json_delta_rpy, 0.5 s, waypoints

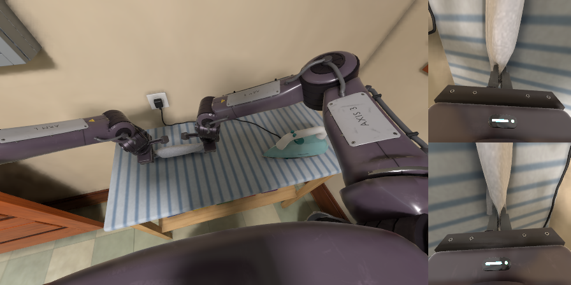R 544 -68 25, 32 -1 -95, 95 0 32, 4. L 544 180 25, 33 1 -95, -95 0 -33, 4. Base. Camera 129 -14 628, 57 -12 -81, -20 -98 0

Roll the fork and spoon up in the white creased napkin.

{"right": {"position": {"x": -6.7, "y": 0.4, "z": -3.0}, "rotation": {"roll": 0.1, "pitch": -6.7, "yaw": 0.0}, "grip": 0.28}, "left": {"position": {"x": -7.4, "y": -0.8, "z": -3.7}, "rotation": {"roll": -0.4, "pitch": -6.6, "yaw": 0.0}, "grip": 0.27}, "base": {"forward": -0.1, "left": -0.1, "turn_left": 0.0}}
